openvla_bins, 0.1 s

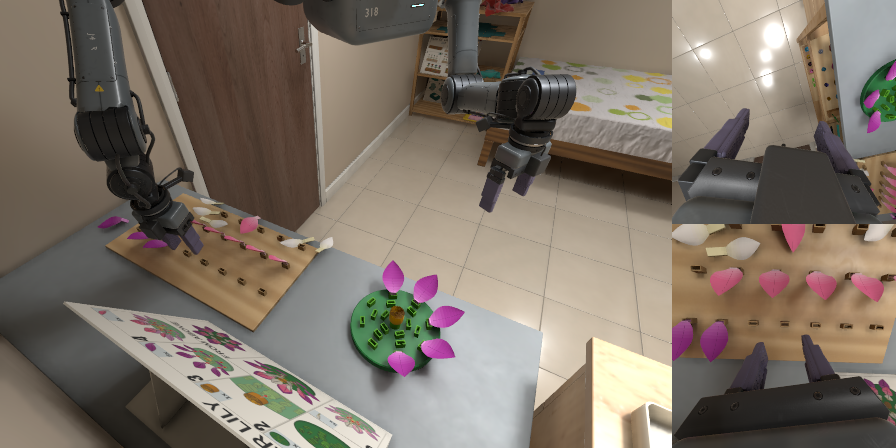R -334 45 734, 10 63 77, 95 16 -26, 49. L 354 -59 694, 2 74 67, -86 35 -37, 94. Base. Camera 1421, -2 -74 -67

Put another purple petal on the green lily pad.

110 123 134 131 134 135 133 128 128 128 128 128 128 255 128 128 128
